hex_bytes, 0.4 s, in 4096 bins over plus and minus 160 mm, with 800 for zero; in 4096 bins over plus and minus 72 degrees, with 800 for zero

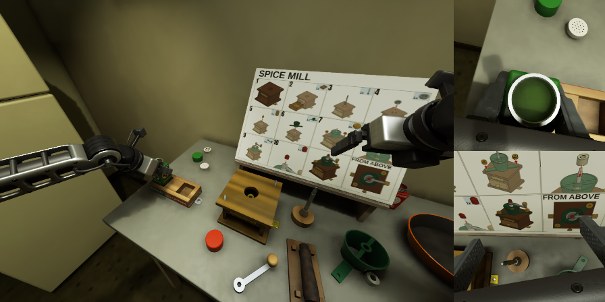R 305 198 265, 14 79 60, 97 0 -23, 110. L -229 367 405, 28 77 57, 90 0 -44, 46. Base. Camera 1269, 0 58 81, 100 0 0

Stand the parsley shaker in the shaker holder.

800800800800800800000804826804800800800A25800800800
